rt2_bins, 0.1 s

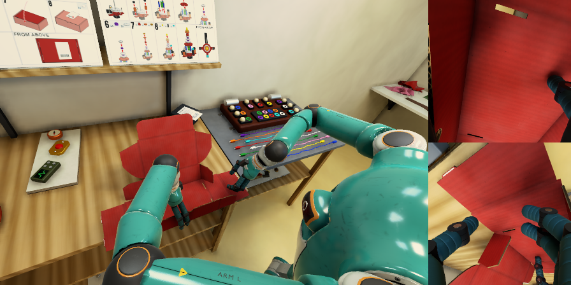R 426 -79 60, 42 15 -90, -58 80 -14, 50, tips 0 -33 145, 12 33 147, -12 33 146. L 503 161 24, -10 -6 -99, 98 -19 -9, 111, tips 0 65 145, 12 -63 147, -12 -64 147. Base. Camera 237 421 701, 39 -64 -66, -76 -63 15

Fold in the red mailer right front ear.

0 115 122 127 136 122 110 154 128 128 128 128 128 128 128 128 128 128 128 128 128 128 128 33 128 128 128 128 128 128 128 128 128 128 128 128
